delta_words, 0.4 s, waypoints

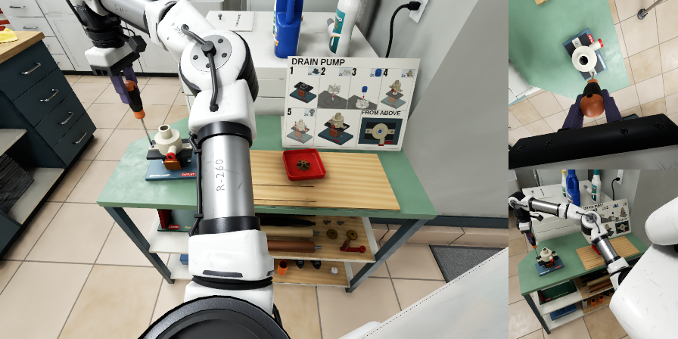R -314 320 545, -2 100 -2, -21 -3 -98, 31. Base. Head -24 48. Camera 591, 0 74 67, 100 0 0

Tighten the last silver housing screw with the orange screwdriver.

R up 3 near 1 ccw 12 close 9 B500500500
